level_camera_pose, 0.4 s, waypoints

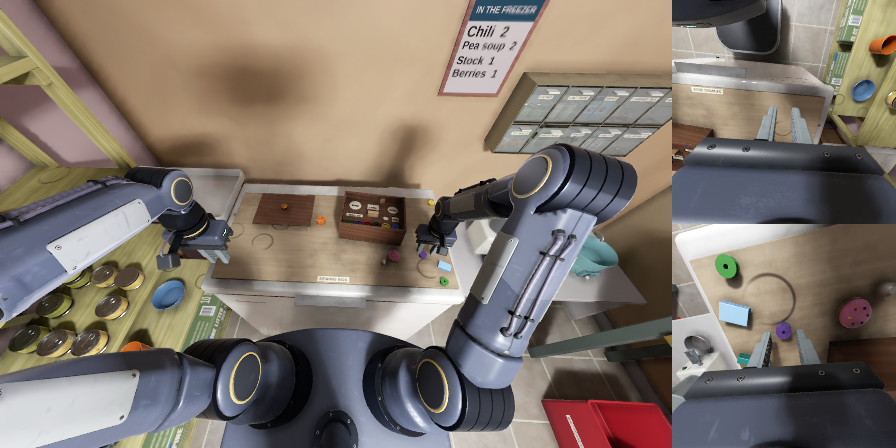R 315 686 397, 0 100 0, -99 0 14, 35. L -278 474 257, 0 100 0, -100 0 4, 20. Base. Head 2 53. Camera 737, 0 80 60, 100 0 0
R579671349500600500401500514035 L431619314500600500400500504020 B500500500 E500500

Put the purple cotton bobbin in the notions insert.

R579676349
